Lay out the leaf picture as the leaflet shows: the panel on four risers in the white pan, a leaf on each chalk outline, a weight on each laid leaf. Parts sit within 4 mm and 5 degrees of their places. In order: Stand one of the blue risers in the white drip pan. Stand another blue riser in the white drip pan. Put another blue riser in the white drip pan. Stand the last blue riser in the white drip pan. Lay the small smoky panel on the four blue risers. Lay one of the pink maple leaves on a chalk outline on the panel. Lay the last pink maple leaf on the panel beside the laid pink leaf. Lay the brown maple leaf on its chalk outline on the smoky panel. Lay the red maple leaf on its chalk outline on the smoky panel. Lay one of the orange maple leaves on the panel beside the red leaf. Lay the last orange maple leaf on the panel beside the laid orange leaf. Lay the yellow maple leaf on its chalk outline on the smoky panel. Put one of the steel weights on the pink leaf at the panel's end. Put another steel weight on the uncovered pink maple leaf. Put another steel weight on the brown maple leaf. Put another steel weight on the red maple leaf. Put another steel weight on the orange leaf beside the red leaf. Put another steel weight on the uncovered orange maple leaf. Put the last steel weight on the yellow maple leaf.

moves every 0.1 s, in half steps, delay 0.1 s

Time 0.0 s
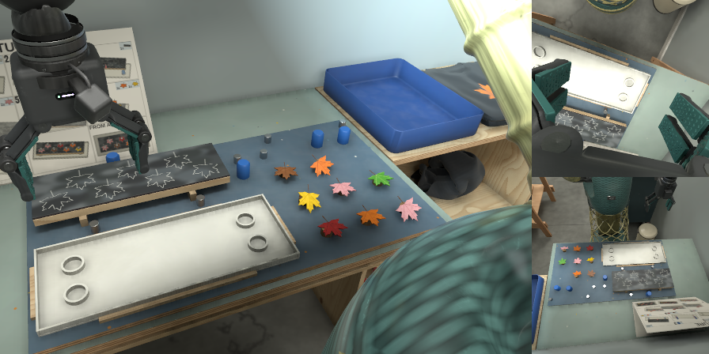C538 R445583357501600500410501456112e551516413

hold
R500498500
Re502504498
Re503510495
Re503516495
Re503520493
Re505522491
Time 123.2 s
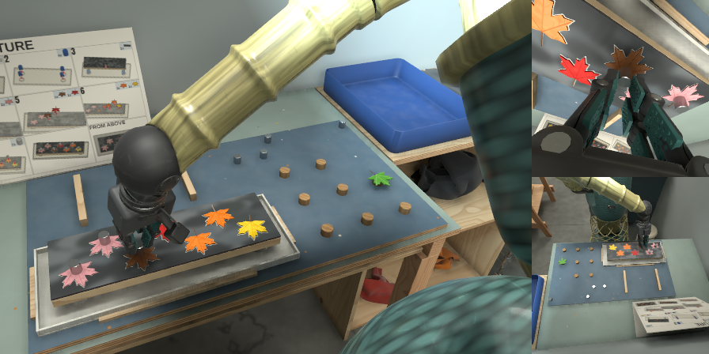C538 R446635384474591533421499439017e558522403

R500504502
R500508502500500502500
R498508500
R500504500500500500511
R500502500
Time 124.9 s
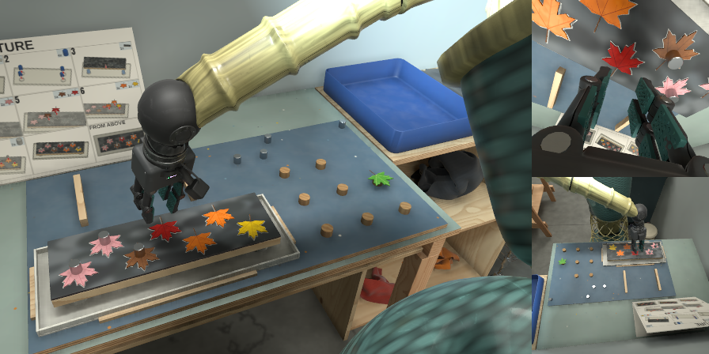C538 R456631404479594525421498439034e578530415

R546518594490502489500
R544518595490502489500
R544518597491500491500
R546516596489500492500
R546516596488500490500
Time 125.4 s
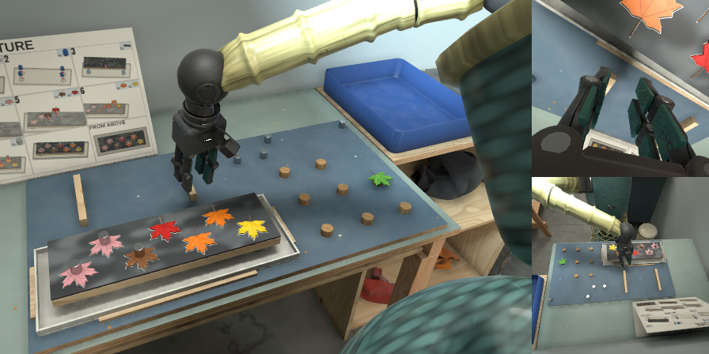C538 R469636431487598515421499439034e591543424

R544518597490500489500
R544518595491500491500
R544518595491500491500e516530516
R543516591493500491500
R538516581493500491500
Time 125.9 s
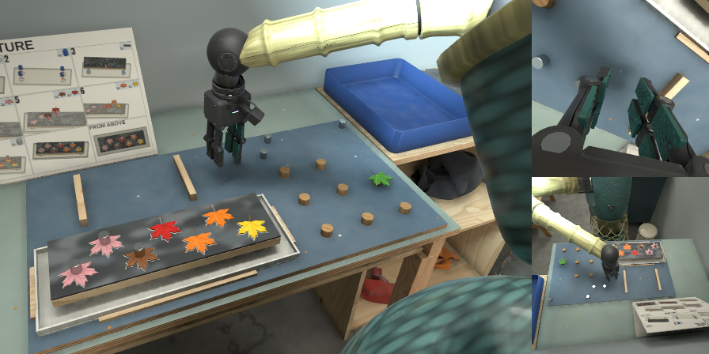C538 R482641457496600503421499439034e597553430

R526522555495502493500
R512524525
R501514506
hold
hold
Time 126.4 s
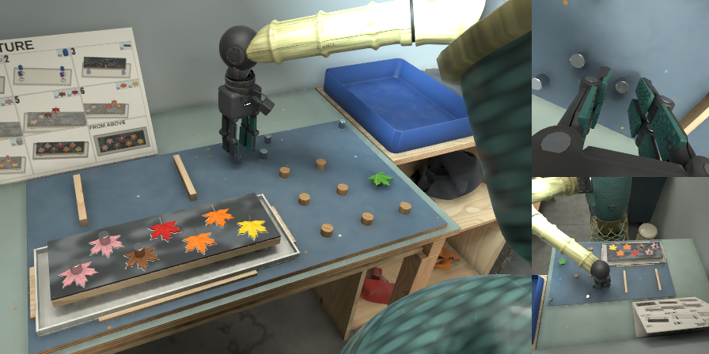C538 R486646468500600500420500440034e597557432

hold
R498508498500498500500
R498516498
R498524498
R498528498
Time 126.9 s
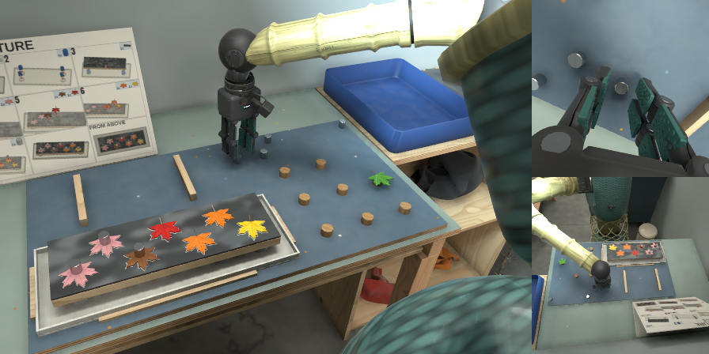C538 R486649467500600500421500439034e596558432

R498524498
R500514500
R500506500
hold
R500500498500500500475
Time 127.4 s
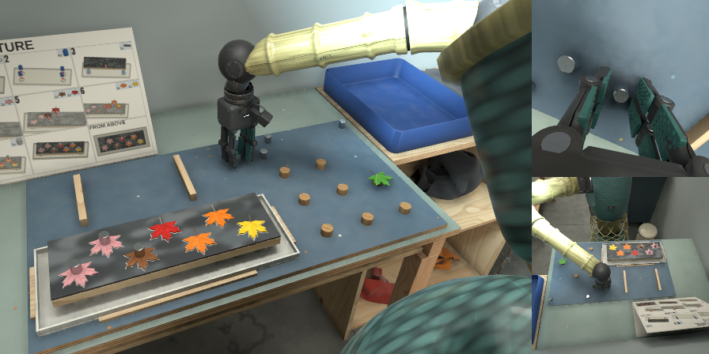C538 R486653467500600500421500439034e596560433

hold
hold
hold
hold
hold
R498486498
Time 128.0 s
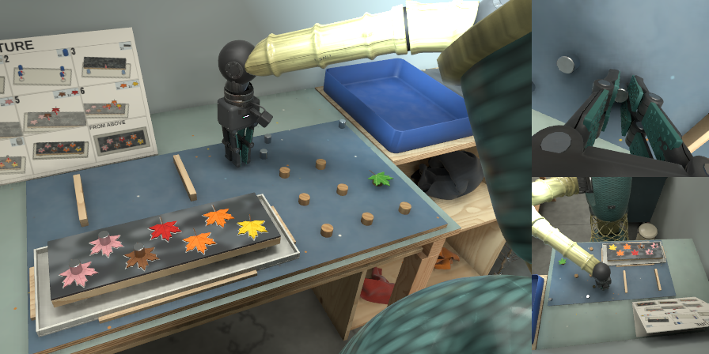C538 R486653467500600500421500439014e596560433

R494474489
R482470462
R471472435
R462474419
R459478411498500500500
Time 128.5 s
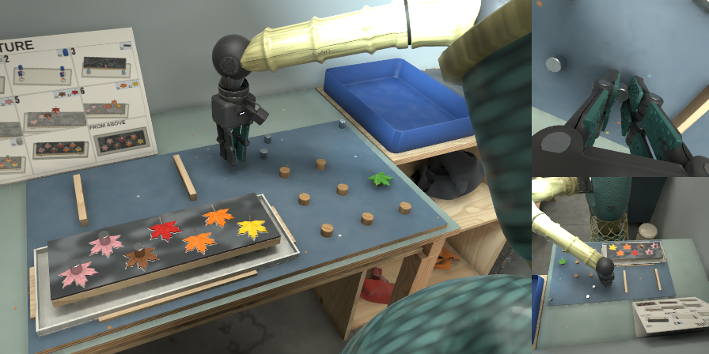C538 R481647457500600501421500439015e593554430

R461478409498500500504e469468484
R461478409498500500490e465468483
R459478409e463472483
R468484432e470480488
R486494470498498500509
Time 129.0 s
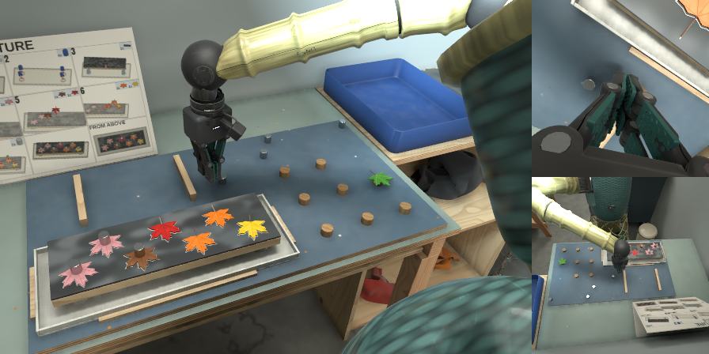C538 R470641432500600500421500439000e584546426

hold
hold
hold
R500488502
R506480511500500500526
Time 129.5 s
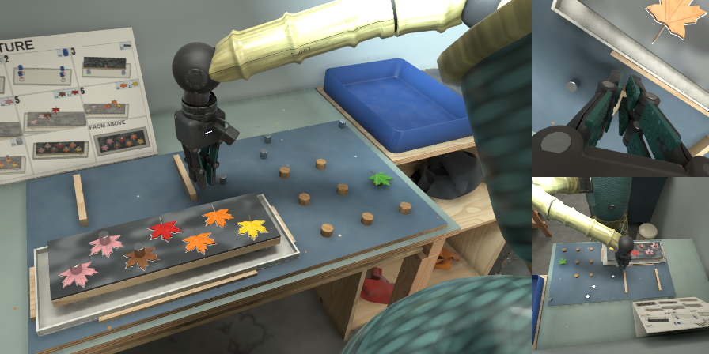C538 R469640431500600500421500438008e584546426

R519492534
R531512558
R536526570500502500500
R533530564
R520528542
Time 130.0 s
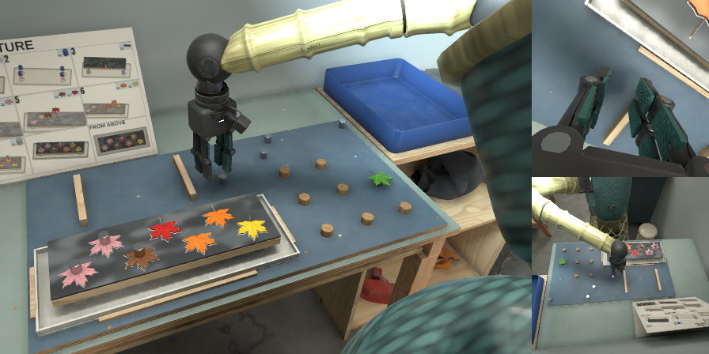C538 R476642444500600499421499439034e592551429

R508524517
R503514504
hold
hold
hold
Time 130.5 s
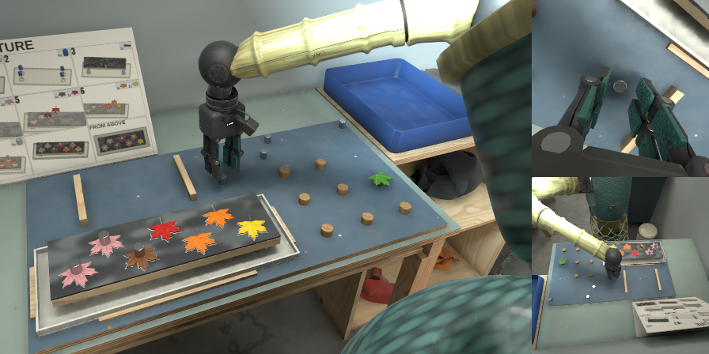C538 R478646448500600500421500439034e592553430

R498508500
R500516500
R500524500502500498500
R500526500
R500522498
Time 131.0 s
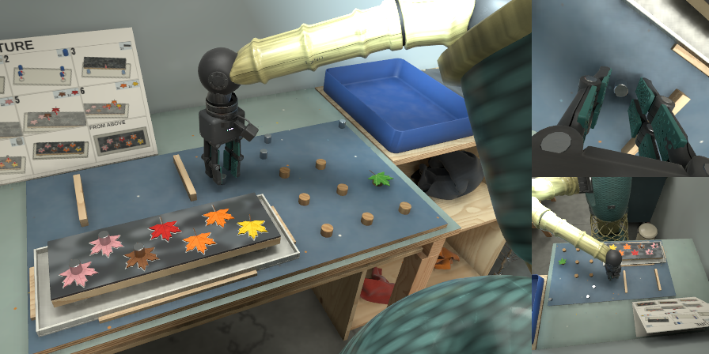C538 R478651448501600500421501439034e591555431

R500514498
hold
hold
R500500500500500500475
R500500500
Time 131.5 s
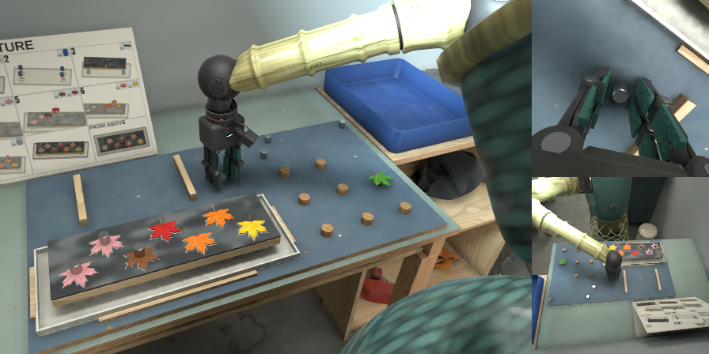C538 R478653448501600500421501439033e590556431

hold
hold
hold
hold
R497484496500500500495
R494470487
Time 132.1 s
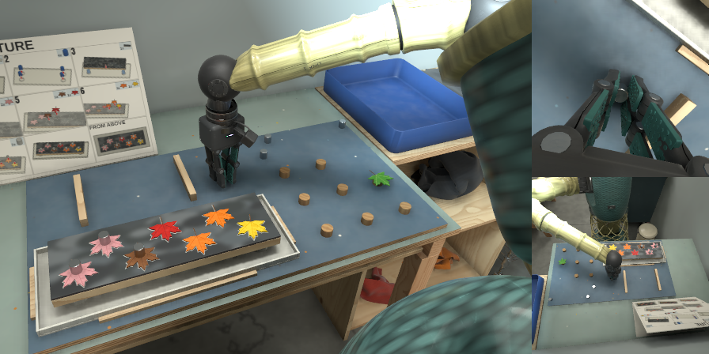C538 R478653448501600500421501439014e591555431

R482464460e488470486
R468462432
R458462415
R457464409498500500500
R457464409
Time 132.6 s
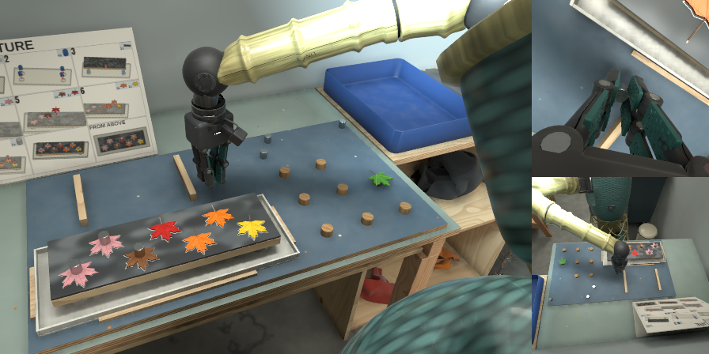C538 R470643432501600501421501439014e583546426

R456464407
R456464407e456464474
R457468409e454466472
R460484417e454476478
R466506428e455490484
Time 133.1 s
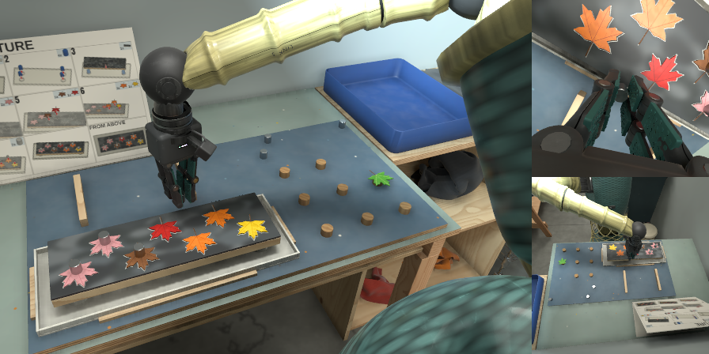C538 R459633407500600501421501439014e571537419

R480522456498500502500e471502494
R494528485
R500518498
hold
hold
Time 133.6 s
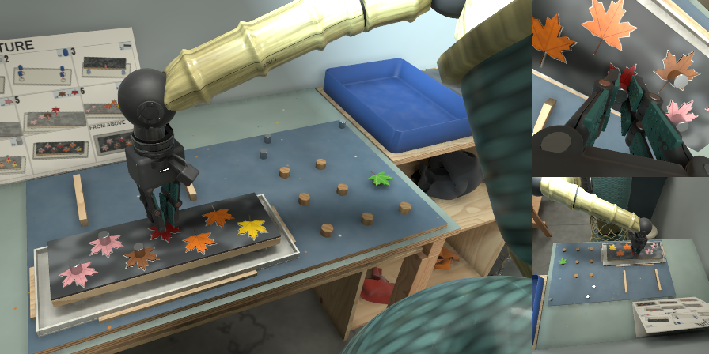C538 R455638399499600500421499439014e566539419

hold
hold
hold
R500504500
R502508500500500498500
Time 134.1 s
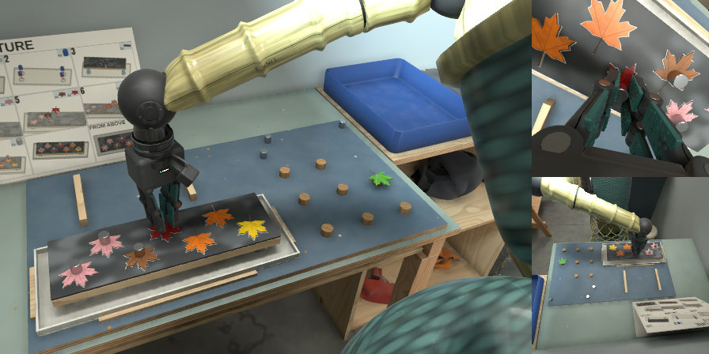C538 R455639399500600500421500439014e566539419

R502508500
R500506500500500500514
hold
hold
hold
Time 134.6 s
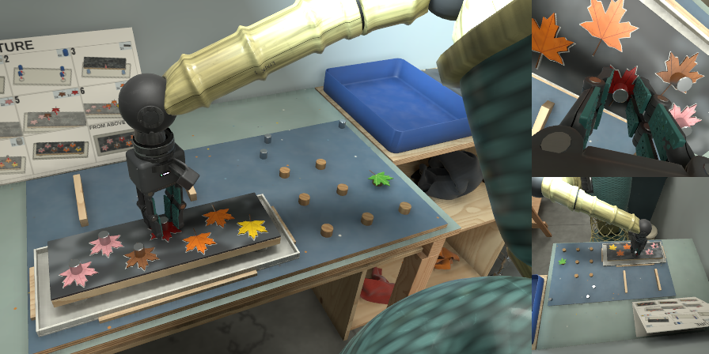C538 R455640399500600500421500439028e566539419

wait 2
R500486500
R503470504
R513452522
R526446543500500500506
R540470567
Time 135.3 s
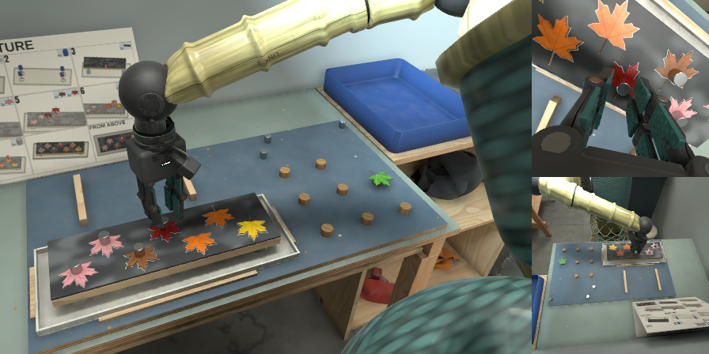C538 R457632402500600500421500439028e572537419

R550500582e559512516
R553516589
R553518587
R555520587
R555518587
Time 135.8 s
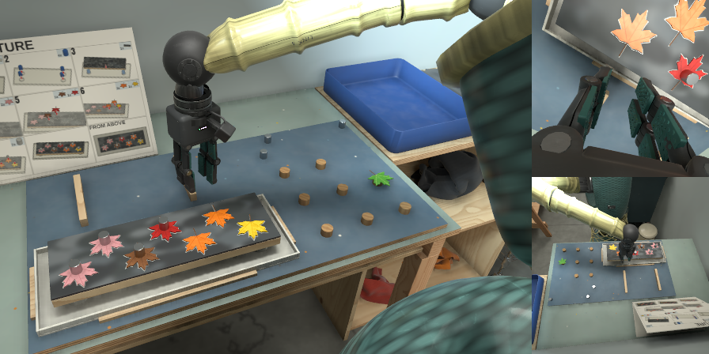C538 R471633425500600499421499439034e589544425

R555518587
R553518587
R553518587502500500500e542520508
R553518589
R553516587
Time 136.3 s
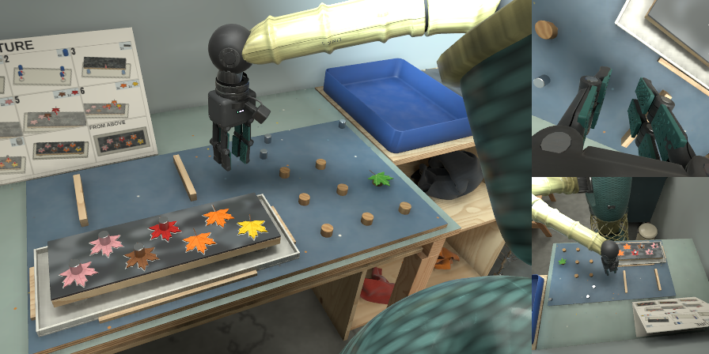C538 R487638450500600499421499439034e602551428

R553516587
R552518583
R547518574
R529520546
R511522521
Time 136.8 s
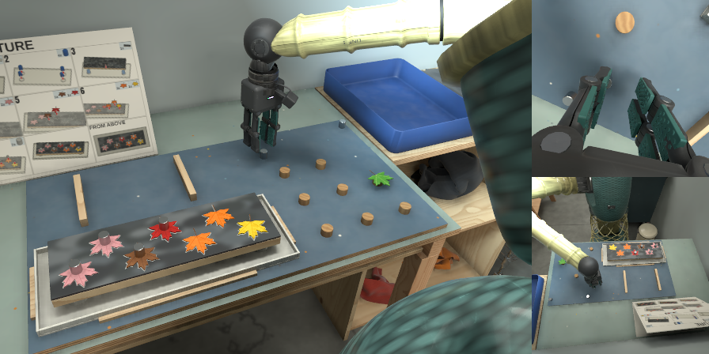C538 R501643472500600499421499439034e610558431

R501516506
hold
R500498498502500500500
hold
R500500498
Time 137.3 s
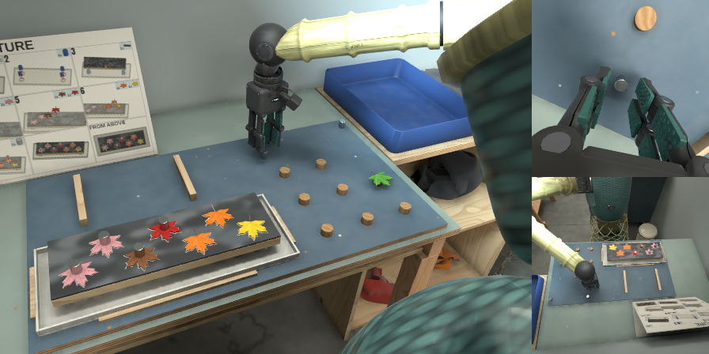C538 R501646474500600500421500439034e610559431

R500508498
R502516498
R501522496
R499526496502500500500
R500522498
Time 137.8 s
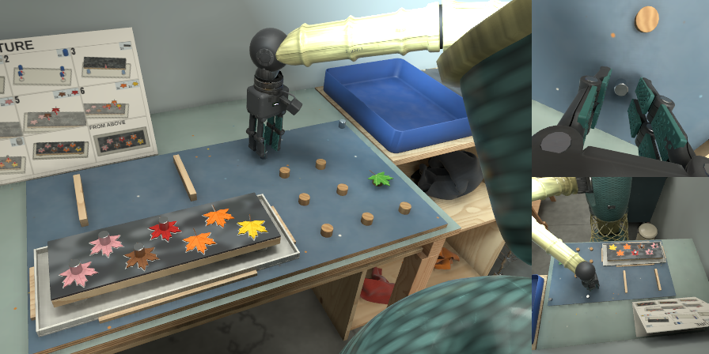C538 R502650473500600500421500439034e610561432

R500514500
hold
hold
R498498498500500500475
hold
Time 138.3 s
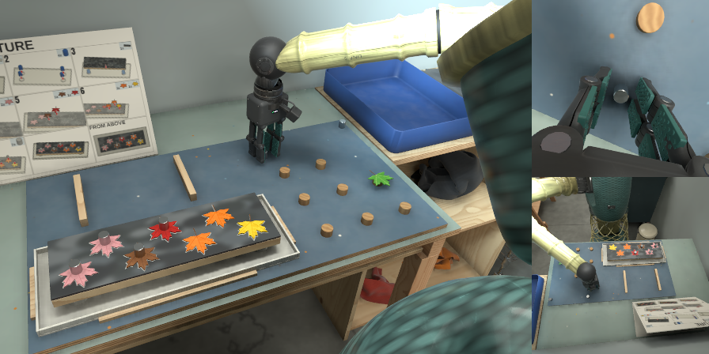C538 R502653473500600501421501439034e610562432

hold
R500500500
hold
hold
R499488496
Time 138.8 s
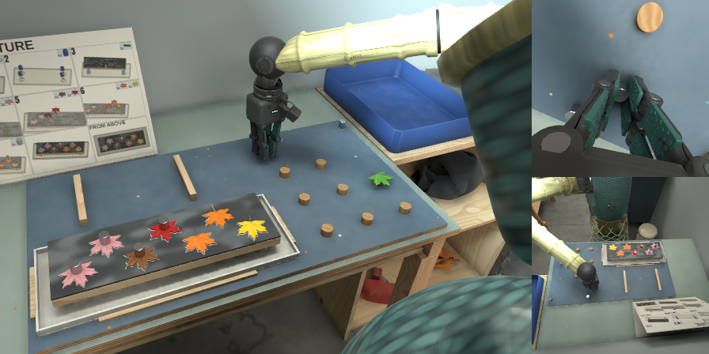C538 R502653473500600501421501439014e610562432

R496474488
R484468460
R474472431
R467474412
R464476406498502500500e482464486
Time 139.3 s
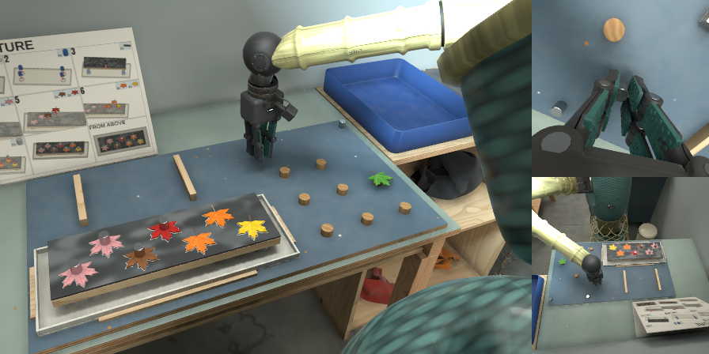C538 R497646460500600501421501439014e609556430

R464476404
R464478404
R464478404
R464478404
R464478404
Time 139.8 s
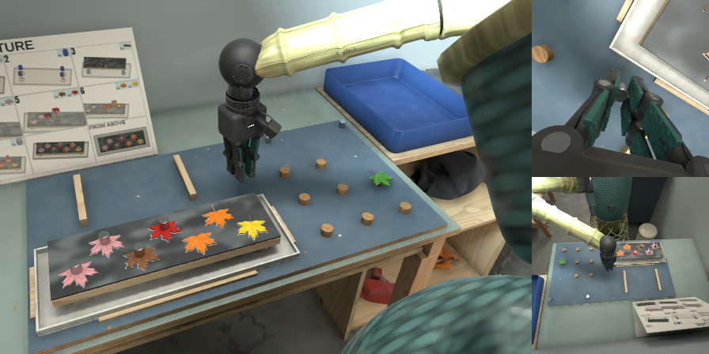C538 R487640433500600501420501440014e601546426

R464476404496500501500
R466476404
R464478406
R464478406e452464478
R464480406e450464477
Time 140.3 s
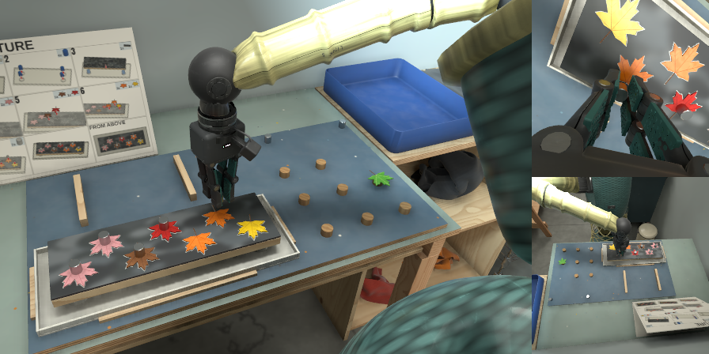C538 R477633407500600500420500440014e590537421

R468498416e451478483
R474520431
R484530460498500500500
R496528486
R502516498
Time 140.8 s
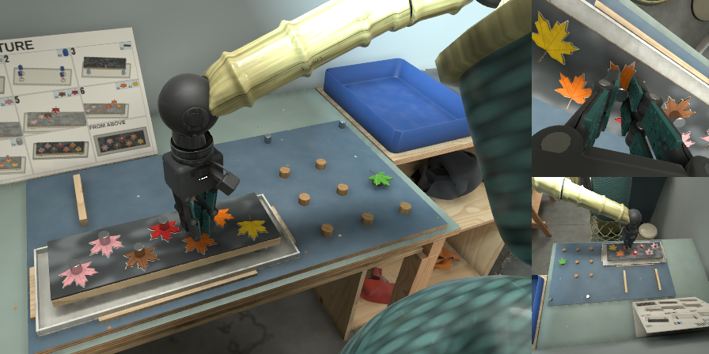C538 R471638392500600500420500440014e580535419

R500504500
hold
hold
R500504500
R500506500
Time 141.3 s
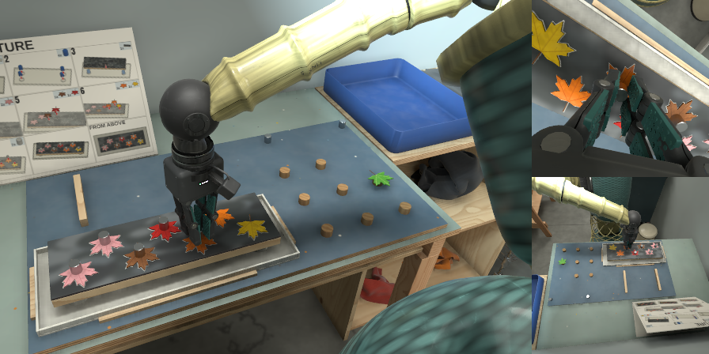C538 R471638392500600500420500440014e579535419

R500506500
R500506500500500500514
hold
hold
hold
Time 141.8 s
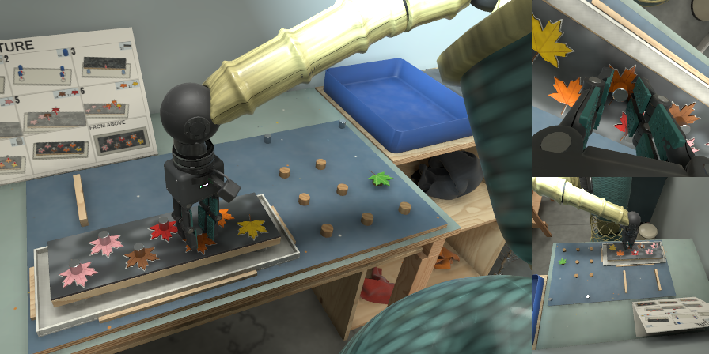C538 R471640392500600500420500440028e579536419

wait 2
R500486500
R501470506
R510462531
R519462560500498500506
R528482585
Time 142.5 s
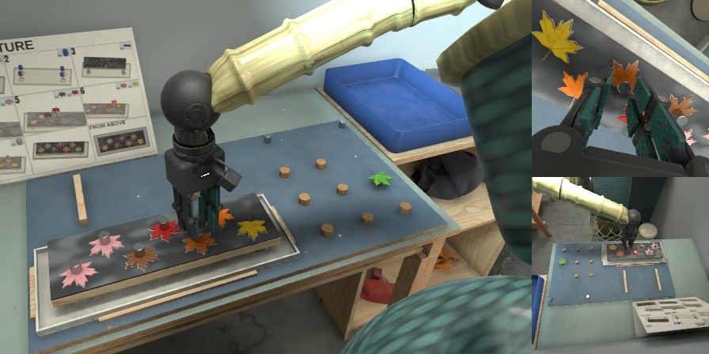C538 R473633397500600500420500439028e586536420

R532504596e547522516
R532514600
R532514600
R534514600
R534512600
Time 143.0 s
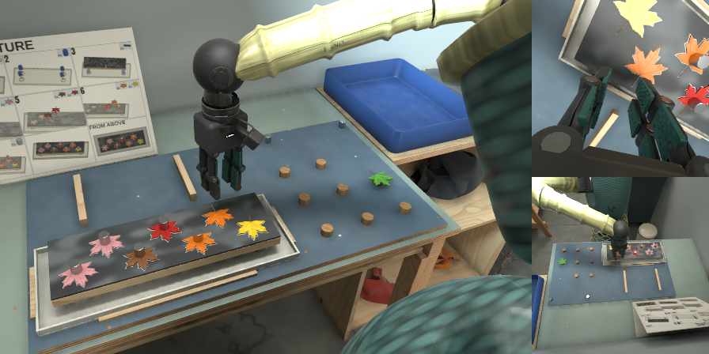C538 R482634424500600499421499439034e599544425

R532512600
R532514600
R532514600
R532514600
R532512600
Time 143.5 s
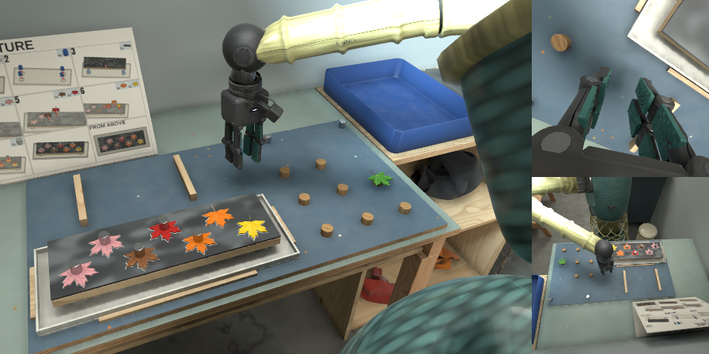C538 R491638452500600498421499439034e606553429

R532512600504500499500
R532514600
R532512600e499520508
R532512596
R528512585
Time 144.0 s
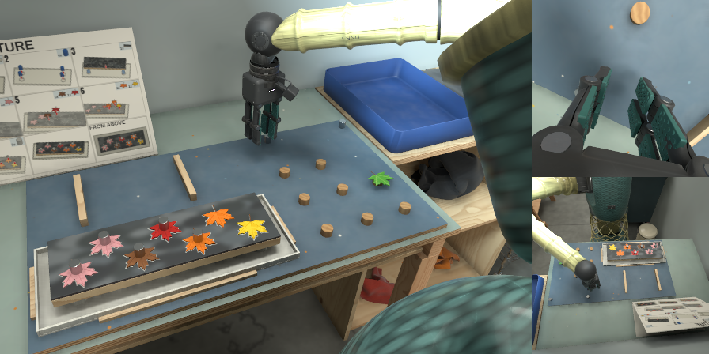C538 R501642480500600499421499439034e608560432

R518518556
R508524525
R499514508
hold
R500500498
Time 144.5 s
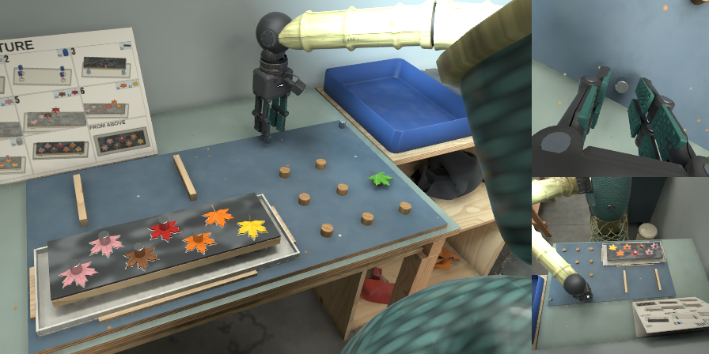C538 R505646491500600499421500439034e607563433

hold
hold
hold
R498506498
R497514496
R498524498
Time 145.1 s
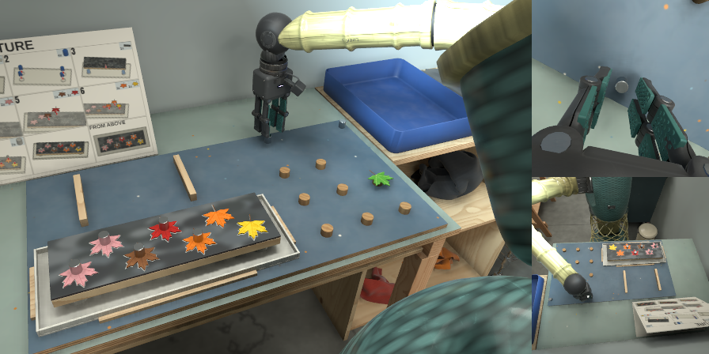C538 R504647490500600500421500439034e607564433

R498528498
R498522498
R498512500
R500504498
hold
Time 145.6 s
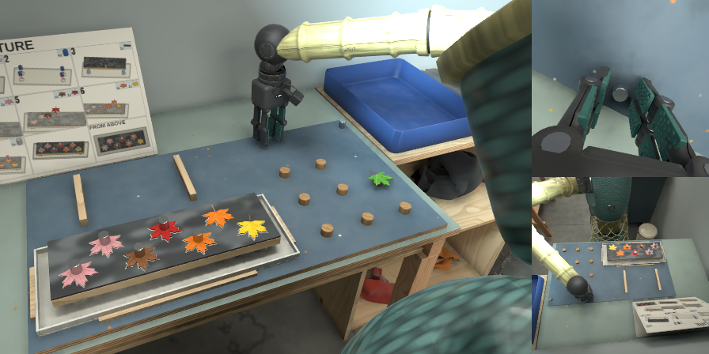C538 R504653490500600500421500439034e607566434

hold
R500500500500500500475
hold
hold
hold
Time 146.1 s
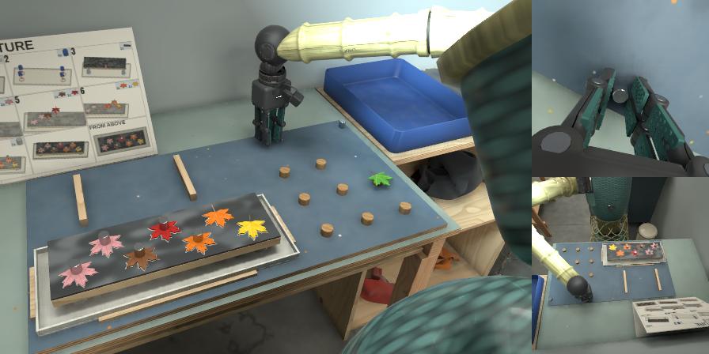C538 R504653490500600500421500439014e607566434

hold
hold
R498486498
R497472492
R489464467
R481462440
